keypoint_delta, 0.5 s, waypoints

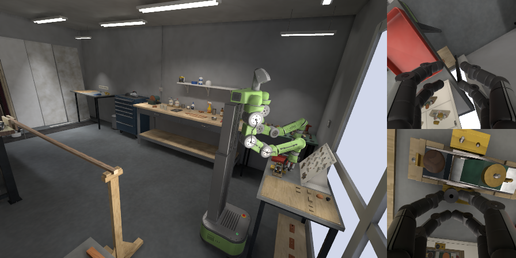R 856 718 1273, -11 99 10, 28 -6 96, 18, tips 18 -17 147, 18 17 146, -18 7 143, -18 -7 143. L 1081 631 1581, 0 100 0, 89 0 46, 26, tips 18 21 146, 18 -21 147, -18 -21 147, -18 21 147. Base. Camera 766, 3 32 95, 100 -8 0

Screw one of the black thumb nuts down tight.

R501500500463489507485503445t501509496i499490497m500500499r500501500 L500500500496499497504499502t500500500i500500500m500500500r500500500 B500500500
